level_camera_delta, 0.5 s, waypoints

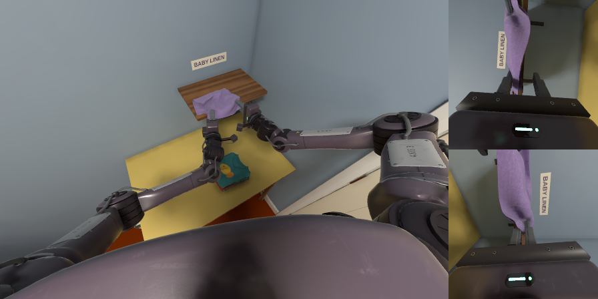R 70 474 570, -47 10 88, -5 -99 9, 7. L -55 499 515, -7 3 100, 0 100 -3, 42. Base. Camera 841, 0 83 55, 100 0 0

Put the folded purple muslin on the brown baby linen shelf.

R500501500500501501498 L500501495499500499499 B501499500
